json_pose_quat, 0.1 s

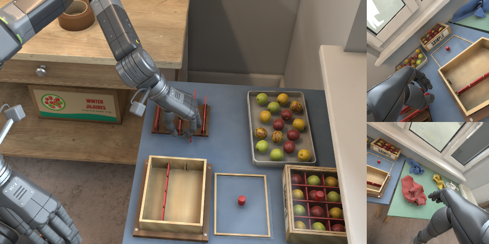R 429 -75 268, 0 0 -100, 100 -9 0, 96, tips 15 -12 123, 21 106 124, 4 106 125, -13 107 122, -28 104 102. L 512 347 88, -1 -1 -100, -97 -26 1, 12, tips 15 -33 125, 21 -58 124, 4 -61 125, -10 -40 66, -21 -39 60. Camera 801 -382 1034, -24 61 -76, 93 36 0
{"right": {"position": [0.429, -0.075, 0.268], "rotation": [0.000, 0.738, 0.675, 0.000], "gripper": 0.096, "thumb": [0.015, -0.012, 0.123], "index": [0.021, 0.106, 0.124], "middle": [0.004, 0.106, 0.125], "ring": [-0.013, 0.107, 0.122], "little": [-0.028, 0.104, 0.102]}, "left": {"position": [0.512, 0.347, 0.088], "rotation": [0.007, 0.794, -0.608, 0.001], "gripper": 0.012, "thumb": [0.015, -0.033, 0.125], "index": [0.021, -0.058, 0.124], "middle": [0.004, -0.061, 0.125], "ring": [-0.010, -0.040, 0.066], "little": [-0.021, -0.039, 0.060]}}

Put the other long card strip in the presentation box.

{"right": {"position": [0.429, -0.075, 0.267]}, "left": {"position": [0.505, 0.398, 0.086], "rotation": [0.004, 0.796, -0.605, -0.001], "thumb": [0.015, -0.034, 0.124], "index": [0.021, -0.059, 0.124], "ring": [-0.010, -0.041, 0.066], "little": [-0.021, -0.040, 0.060]}}
